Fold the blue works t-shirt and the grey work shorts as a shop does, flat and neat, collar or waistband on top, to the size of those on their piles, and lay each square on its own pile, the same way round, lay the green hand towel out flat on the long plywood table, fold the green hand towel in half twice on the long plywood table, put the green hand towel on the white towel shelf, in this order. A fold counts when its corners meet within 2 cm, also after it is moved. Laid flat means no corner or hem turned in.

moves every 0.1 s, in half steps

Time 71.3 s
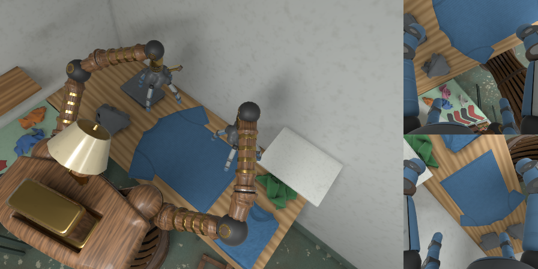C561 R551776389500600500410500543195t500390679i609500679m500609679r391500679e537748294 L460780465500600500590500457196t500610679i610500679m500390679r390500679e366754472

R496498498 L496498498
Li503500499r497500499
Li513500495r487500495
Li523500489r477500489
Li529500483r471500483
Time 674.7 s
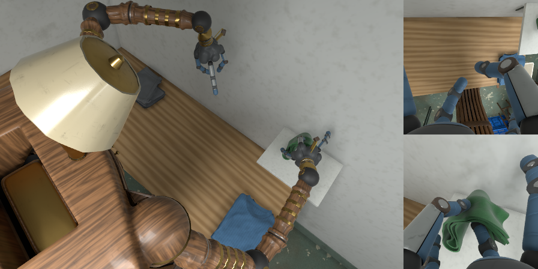C561 R643798410528547584556563446005t500486679i616500677m494511683r385500677e559775268 L525749478526597502596474506028t500524679i646500657m500477678r354500658e402687484

R522514479
R523512477
R523510477
R523510477
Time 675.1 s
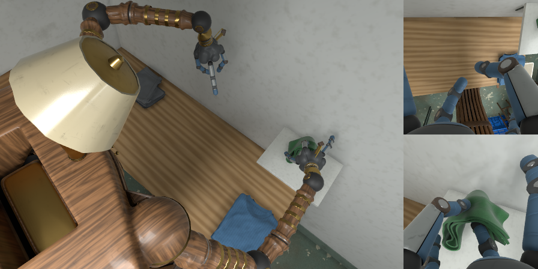C561 R649801405528547584556562446005t500486679i616500677m494511683r385500677e560773267 L525749478526597502596474506028t500524679i646500657m500477678r354500658e402687484

R520510478
R519510478
R519508476
R519506476
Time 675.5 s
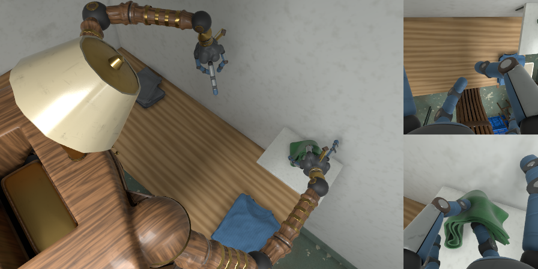C561 R654804401528547584557562446005t500486679i616500677m494511683r385500677e561772266 L525749478526597502596474506028t500524679i646500657m500477678r354500658e402687484

R519506478
R520508478
R520506478
R521506477
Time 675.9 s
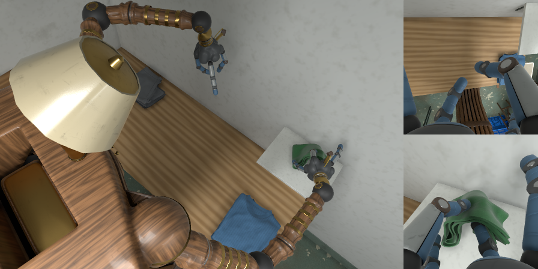C561 R659806397528547584556563446005t500486679i616500677m494511683r385500677e562771266 L525749478526597502596474506028t500524679i646500657m500477678r354500658e402687484

R519506476502500501500
R518506475501502503500t500512494i499500500m506477487
R516504474t500508496m506482491r501500500
R516504474
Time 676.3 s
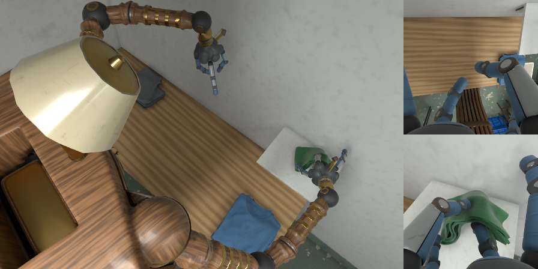C561 R664808391528547584555563446006t500486680i615500677m494511684r385500677e563770265 L525749478526597502596474506028t500524679i646500657m500477678r354500658e402687484

R511504479501502503500
R507502484i501500500r499500500
R505500489
R501500492
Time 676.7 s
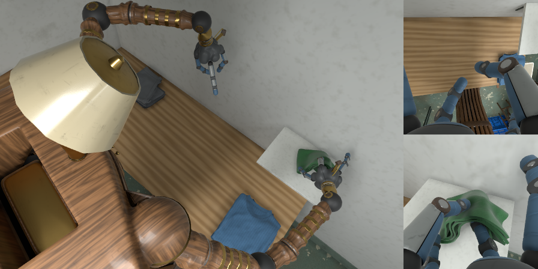C561 R667809388528547584554565446006t500485680i616500677m494511684r385500677e563770265 L525749477526597502596474506028t500524679i646500657m500477678r354500658e402687484

hold
R497498497 L496498498
hold
hold
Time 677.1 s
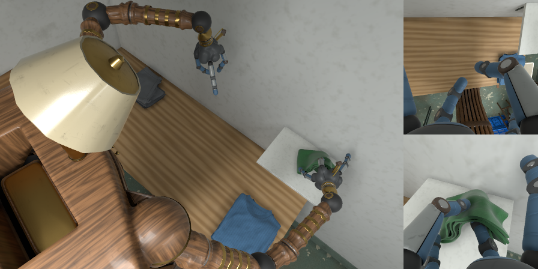C561 R667809387528547584554564446006t500485680i616500677m494511684r385500677e563770265 L525749477526597502596474506028t500524679i646500657m500477678r354500658e402687484

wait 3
R496498500
R491498500
R486498503501500503500
R481500503
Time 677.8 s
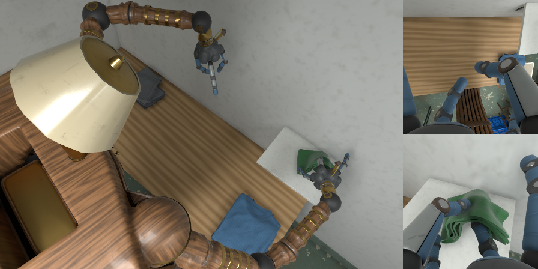C561 R665809388527547584553565446006t500485680i616500677m494511684r385500677e563770265 L525749477526597502596474506028t500524679i646500657m500477678r354500658e402687484

R476502505501502503500
R472502505
R470504504503502503500
R471506502502502505500
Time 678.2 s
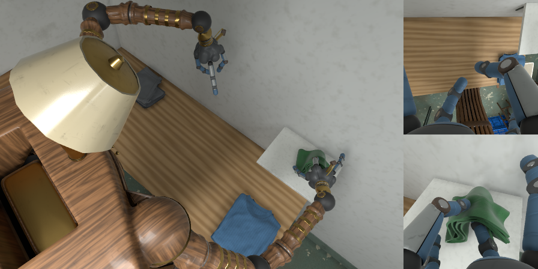C561 R660811389528547584550567446006t500485680i616500677m494511684r385500677e559773263 L525749477526597502596474506028t500524679i646500657m500477678r354500658e402687484

R471508501501504507500
R471508501502506510500
R472508499503506512500
R473508497503504512500t500510495m506480490
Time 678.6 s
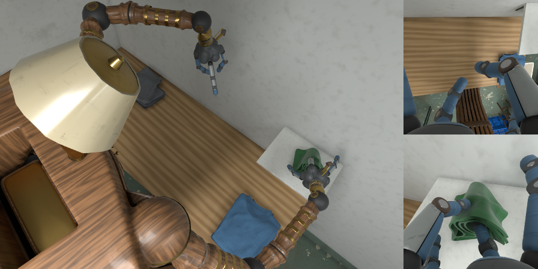C561 R654813389528548583542572445007t500485680i616500677m495511684r385500677e556777261 L525749478526597502596474506028t500524679i646500657m500477678r354500658e402687484

R475508498502504510500
R479508497501504507500t500509495m505482490
R486504498
R493500497499500502500
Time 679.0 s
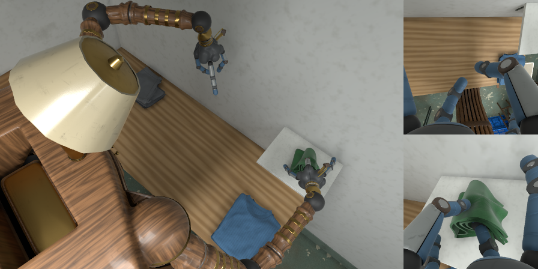C561 R651815389527548583538574444006t500486679i616500677m495512684r385500677e553779260 L525749477526597502596474506028t500524679i646500657m500477678r354500658e402687484

R495500498m505481491
hold
hold
hold
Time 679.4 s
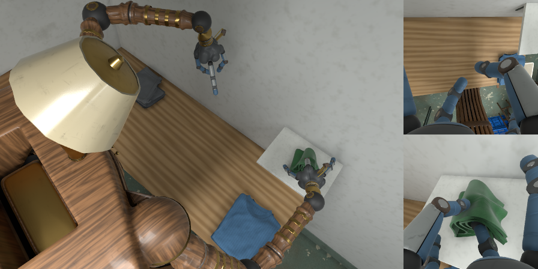C561 R650815389527549583538574444007t500485680i616500677m495511684r385500677e553779260 L525749478526597502596474507028t500524679i646500657m500477678r354500658e402687484

hold
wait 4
R498494499500502500500
R498488499499502502500
R498482499498502504500
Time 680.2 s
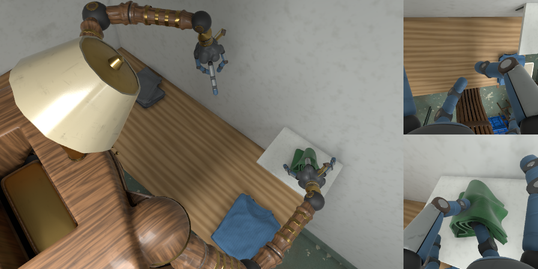C561 R650814389527549583537574444007t500485680i616500677m495511684r385500677e553779260 L525749478526597502596474506028t500524679i646500657m500477678r354500658e402687484

R499474502496502505500
R500468504493502506500
R500464504492502508500
R500462504492504509500t500511495m505479489
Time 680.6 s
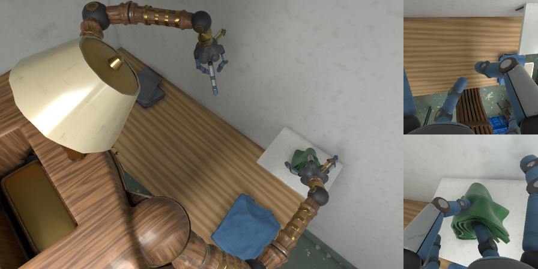C561 R651808390526554580532573440007t500485680i616500677m495511684r385500677e558775260 L525749477526597502596474506028t500524679i646500657m500477678r354500658e402687484

R499464506492504509500t500510495m505481490
R498468505491506511500t500511494m505478488
R495470507490508513500t500513493m505475487
R494468508487510514500t500514492m505473485
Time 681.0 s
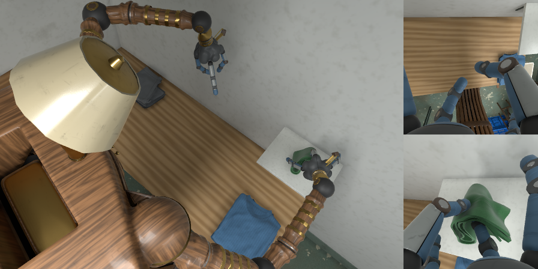C561 R651802391525562574522571433006t500486680i616500677m495511684r385500677e564768261 L525749477526597502596474506028t500524679i646500657m500477678r354500658e402687484

R493468512487510514500t500515491m505471483
R490472513487508514500t500517490m504469481
R491474511487508514500
R490474513488508512500
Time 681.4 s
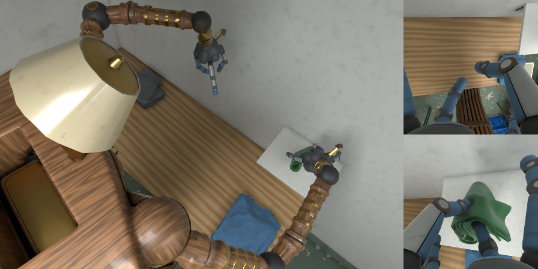C561 R650796394523572566510566425005t500486679i616500677m496511684r385500677e570761265 L525749478526597502596474506028t500524679i646500657m500477678r354500658e402687484

R490478513488510512500
R490480513487510514500t500516491
R490482513487508514500
R490486513485508513500
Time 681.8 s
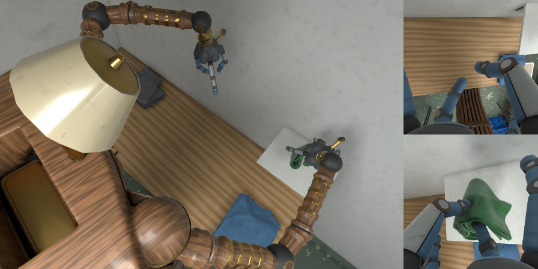C561 R648792397519580557498559419005t500487679i616500677m496512684r385500677e576753271 L525749478526597502596474506028t500524679i646500657m500477678r354500658e402687484

R491488511484508511500
R491488511484508511500
R491490511483508510500
R491490511483508508500
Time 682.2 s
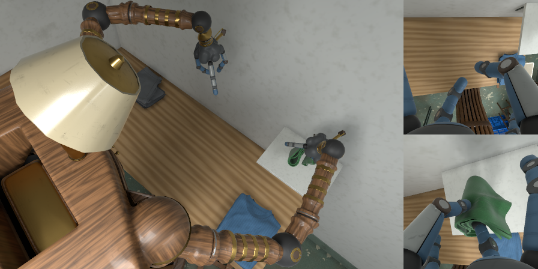C561 R646791400516588546488548413005t500487679i616500677m496512684r385500677e580745279 L525749478526597502596474506028t500524679i646500657m500477678r354500658e402687484

R491490511483508508500t500513493m504472484
R491492511483508510500t500509495i499500500m504478489r501500500
R491492511483508510500t500508496m503479490
R491494511482508507500t500507496m503480490
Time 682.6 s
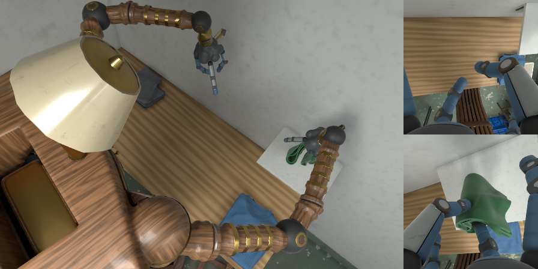C561 R645790402512594533479535409006t500487679i615500677m497513685r386500678e583738289 L525749478526597502596474507028t500524679i646500657m500477678r354500658e402687484

R491492511482506507500t500509495i501500500m503478488r499500499
R492494509483506508500t500508496m503480490r499500500
R492494509483508508500t500509495m503478489
R492496508486508507500t500508496m503480490
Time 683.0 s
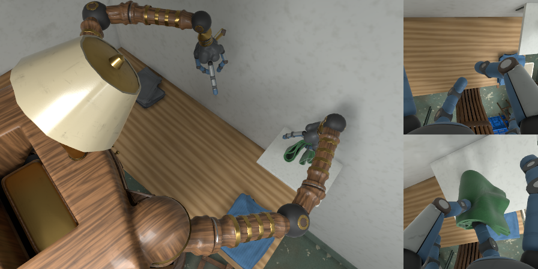C561 R643789405507598520472521406006t500487679i616500677m497513685r385500677e584730300 L525749478526597502596474507028t500524679i646500657m500477678r354500658e402687484

R493496506489506506500t500509495m503477488
R495496502492502503500t500508496m503480490
R496496500495502502500
hold
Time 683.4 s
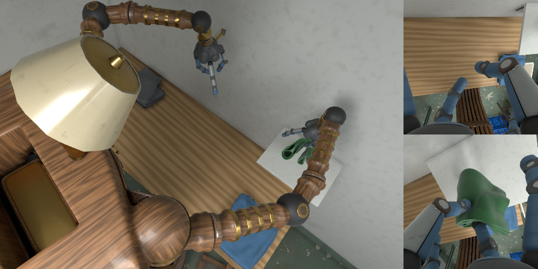C561 R642789406505599513469514406006t500487679i616500677m497513685r385500677e584727307 L525749478526597502596474507028t500524679i646500657m500477678r354500658e402687484

R497498497500500500500
hold
hold
hold
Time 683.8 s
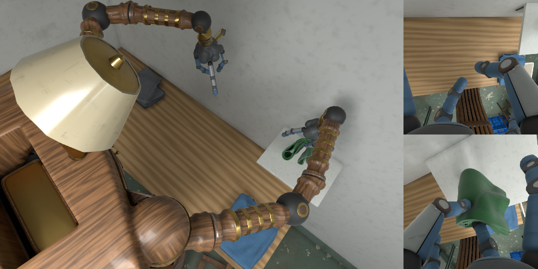C561 R642789406505599513469514406006t500487679i616500677m497513685r385500677e584727307 L525749478526597502596474507028t500524679i646500657m500477678r354500658e402687484

R500498496
hold
hold
hold
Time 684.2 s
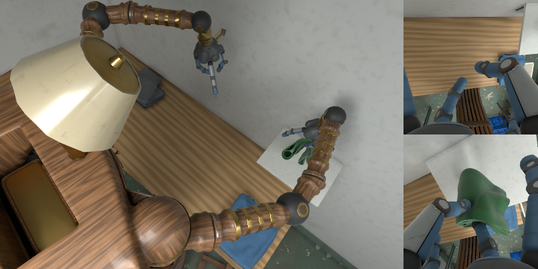C561 R642789406504599513469514406006t500487679i616500677m497513685r385500677e584727307 L525749478526597502596474507028t500524679i646500657m500477678r354500658e402687484

R498498495
hold
hold
hold
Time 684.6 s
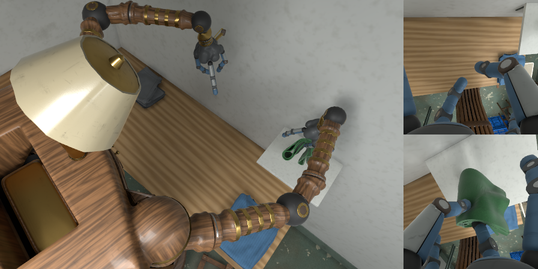C561 R643789406505599513469514406006t500487679i616500677m497513685r385500677e584727307 L525749478526597502596474507028t500524679i646500657m500477678r354500658e402687484

hold
hold
hold
hold
hold
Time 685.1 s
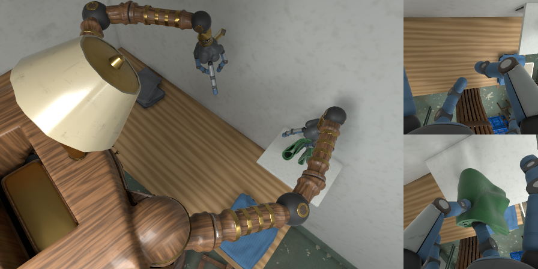C561 R643789406505599513469514406006t500487679i616500677m497513685r385500677e584727307 L525749478526597502596474507028t500524679i646500657m500477678r354500658e402687484

hold
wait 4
R495496498503500499500
R493496501504498500500
R489498506505496498500
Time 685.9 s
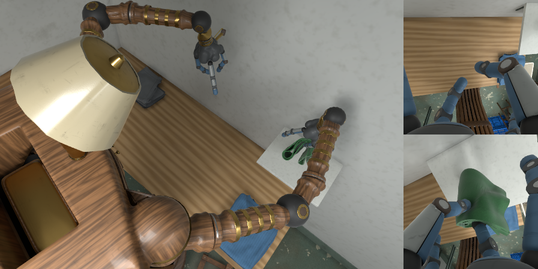C561 R642789406505599515470515406006t500487679i616500677m497513685r385500677e584728306 L525749478526597502596474507028t500524679i646500657m500477678r354500658e402687484

R483500510509496495500
R478500515514494493500
R475498517517492492500
R475500517517492492500t500509495m503477489e490536487
